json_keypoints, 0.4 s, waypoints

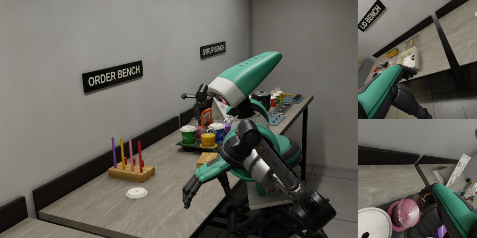R 330 -721 146, 0 0 -100, 25 -97 0, 61, tips 15 -5 124, 15 100 125, 6 44 69, -10 41 61, -22 40 55. L 195 521 261, 0 0 -100, -100 0 0, 96, tips 15 12 123, 21 -106 124, 4 -106 125, -13 -107 122, -28 -104 102. Base. Camera 133 1493 751, 13 -96 -26, -99 -12 -5
{"right": {"points": [330.0, -721.0, 265.9, 319.8, -681.4, 146.0, 340.2, -760.1, 145.8], "thumb": [14.8, -4.7, 123.8], "index": [14.5, 99.7, 124.6], "middle": [6.4, 43.6, 68.7], "ring": [-9.7, 41.0, 60.8], "little": [-21.6, 40.3, 55.4]}, "left": {"points": [195.3, 521.3, 381.2, 137.2, 521.2, 261.2, 253.2, 521.2, 261.2], "thumb": [15.1, 12.0, 123.1], "index": [21.1, -105.7, 124.2], "middle": [4.0, -106.2, 125.3], "ring": [-12.6, -106.9, 121.5], "little": [-28.1, -104.4, 102.2]}, "base": [0.0, 0.0, 0.000]}

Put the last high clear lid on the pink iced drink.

{"right": {"points": [330.6, -721.6, 253.2, 322.4, -689.5, 133.3, 338.9, -753.2, 133.1], "thumb": [14.8, 1.5, 124.8], "index": [14.8, 92.7, 126.4], "middle": [6.4, 43.6, 68.9], "ring": [-9.8, 41.2, 60.6], "little": [-21.4, 40.3, 55.5]}, "left": {"points": [195.4, 521.2, 381.2, 137.3, 521.1, 261.2, 253.3, 521.1, 261.2]}, "base": [-0.3, 0.0, 0.000]}
